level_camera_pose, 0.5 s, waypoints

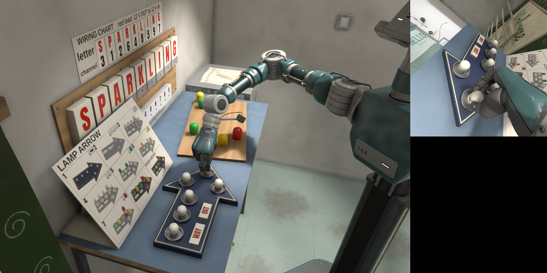R 29 692 856, -1 100 0, -32 0 -95, 18, tips 14 30 124, 23 62 125, 5 64 125, -10 42 56, -22 42 51. Base. Camera 758, 2 55 83, 100 -3 0
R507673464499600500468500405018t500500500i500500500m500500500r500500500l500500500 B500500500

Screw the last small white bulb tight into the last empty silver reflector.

R507673464499600500413499450004t503520493i498489496m500488495l501499501
